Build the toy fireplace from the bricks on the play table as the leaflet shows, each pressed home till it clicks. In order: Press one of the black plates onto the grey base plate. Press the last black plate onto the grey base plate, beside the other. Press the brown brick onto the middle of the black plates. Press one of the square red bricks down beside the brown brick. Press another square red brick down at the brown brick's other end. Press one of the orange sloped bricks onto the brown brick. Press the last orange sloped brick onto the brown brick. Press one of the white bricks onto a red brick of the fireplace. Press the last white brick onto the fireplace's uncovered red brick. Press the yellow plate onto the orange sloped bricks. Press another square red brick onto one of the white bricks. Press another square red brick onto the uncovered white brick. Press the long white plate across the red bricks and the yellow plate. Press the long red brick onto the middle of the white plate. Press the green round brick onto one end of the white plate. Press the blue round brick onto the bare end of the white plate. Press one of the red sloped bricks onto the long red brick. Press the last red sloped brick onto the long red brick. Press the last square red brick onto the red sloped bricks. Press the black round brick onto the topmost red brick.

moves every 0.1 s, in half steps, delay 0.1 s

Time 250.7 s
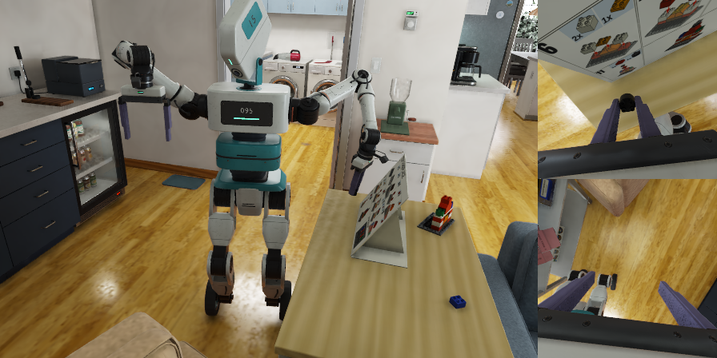C525 R405610562500600500400500506128e372550629 L604687635486599509442500418030e603576689

L565484575500490500500e454486540
L560488567501480498500e467454508
L563486562502474497500e485418463
L575482562500470496500e495422447
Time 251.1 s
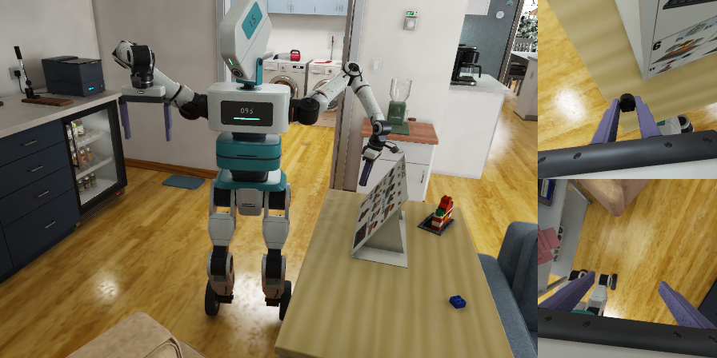C525 R406610562500600500400500506128e372550629 L616684648485599508451500413030e597572693

L586480559500466496500e499464471
L591478551500466496500e502500497
L592478537499466497500e513518501
L597476522499468497500
